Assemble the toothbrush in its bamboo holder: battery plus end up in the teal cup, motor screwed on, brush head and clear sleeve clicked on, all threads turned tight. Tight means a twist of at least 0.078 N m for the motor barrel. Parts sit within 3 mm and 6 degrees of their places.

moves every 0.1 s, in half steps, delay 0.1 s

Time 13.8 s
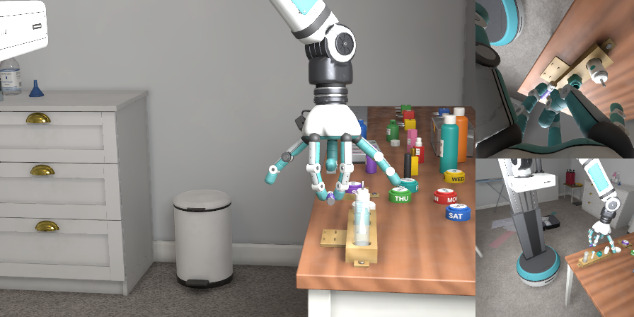C513 R538587576498598481588492454154t500381627i480507594m569595630r489515650l479492651e471454560

R507490504509508487500
R510488502514512480500
R510486500519516477500
R508484500521518476500
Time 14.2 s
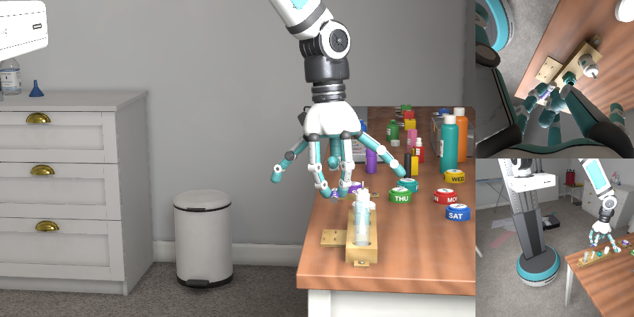C513 R541585577510599490582486445154t500381627i480507594m569595630r488515650l479492651e470448558

R508484500521518476500
R507486497521520478500
R507486497521520478500
R507486497523518478500
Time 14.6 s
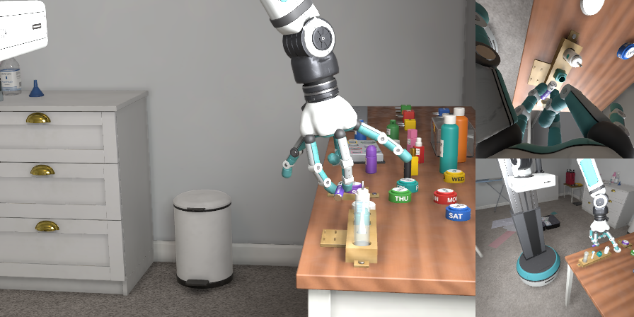C513 R544582577527596502570482431154t500381627i480507594m569595630r488515650l479492651e468441555

R507488497523518478500
R507488497523520478500
R505488497522518480500
R503488495522518480500
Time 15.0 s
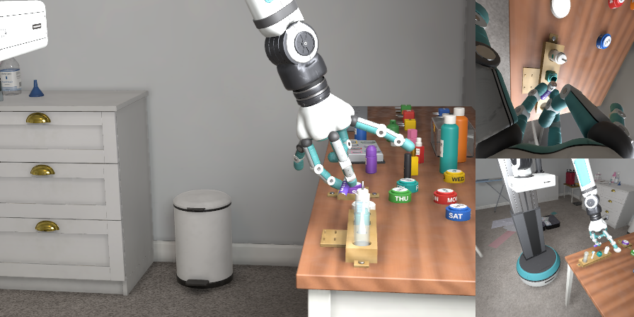C513 R546580577543589514557485419154t500381627i480507594m569595630r488515650l479492651e467437552

R503490495525520478500
R503490495525518478500
R503492495524516480500
R504492493526518481500
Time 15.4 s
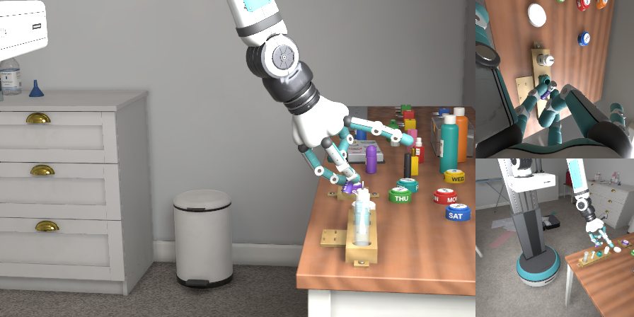C513 R547578577559578522543494410154t500381627i480507594m569595630r488515650l479492651e468437550

R502492492526518481500
R502494492526516481500
R501496494526514481500
R499498494526514481500
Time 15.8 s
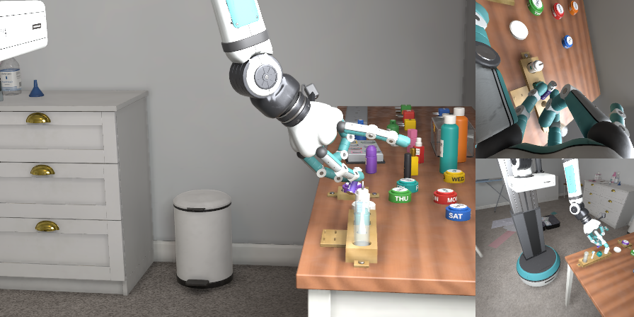C513 R549577576572564528531507405154t500381627i480507594m569595630r488515650l479492651e470441549

R500498492529514479500
R498500491529514479500
R498504491528512481500
R498504491529512479500
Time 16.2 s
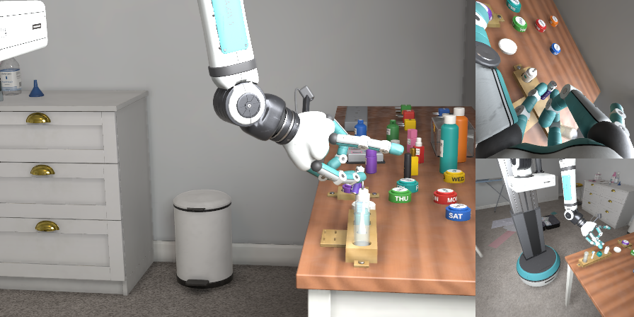C513 R549576575582548531524522405154t500381627i480507594m569595630r488515650l479492651e472446548

R498504491527510479500
R497506493522508482500
R497508495517506485500
R500510498512504490500
